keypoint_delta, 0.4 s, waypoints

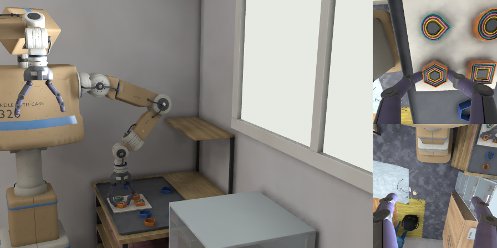R -487 268 1426, 0 100 0, 90 0 43, 126, tips 0 -74 146, 0 74 147. L -277 749 1783, 0 100 0, 93 0 36, 37, tips 0 28 146, 0 -26 147. Base. Camera 781, 0 21 98, 100 -1 0

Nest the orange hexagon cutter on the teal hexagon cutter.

R500500500500500500500500500 L500502500506500503493500498t500505500i500495500 B500500500
